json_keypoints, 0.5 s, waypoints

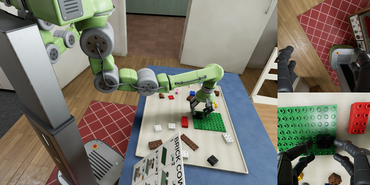R 416 -552 906, 0 0 -100, -47 88 0, 44, tips 18 -30 147, 18 30 147, -18 30 146, -18 -29 146. L 490 358 997, 0 0 -100, 0 -100 0, 126, tips 18 74 147, 18 -74 147, -18 -74 147, -18 74 147. Base. Camera -299 -654 1580, 62 44 -65, 59 -81 1
{"right": {"points": [416.1, -551.8, 1026.2, 431.4, -579.8, 906.2, 401.3, -523.5, 906.2], "thumb": [18.4, -29.8, 146.7], "index": [18.4, 30.0, 146.5], "middle": [-18.4, 30.1, 146.5], "ring": [-18.4, -29.2, 146.3]}, "left": {"points": [490.4, 357.8, 1116.9, 490.1, 284.9, 996.9, 490.1, 431.0, 997.0], "thumb": [18.4, 74.0, 146.6], "index": [18.4, -74.1, 146.5], "middle": [-18.4, -74.1, 146.5], "ring": [-18.4, 74.1, 146.5]}, "base": [0.0, 0.0, 0.000]}

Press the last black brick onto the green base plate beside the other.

{"right": {"points": [351.7, -602.9, 1063.9, 359.1, -634.3, 944.0, 345.2, -572.0, 943.8], "thumb": [18.4, -29.6, 146.7], "index": [18.4, 30.1, 146.5], "middle": [-18.4, 30.6, 146.6], "ring": [-18.4, -28.8, 146.2]}, "left": {"points": [490.0, 357.8, 1117.1, 489.9, 284.8, 997.0, 489.9, 430.9, 997.1]}, "base": [0.0, 0.1, 0.000]}
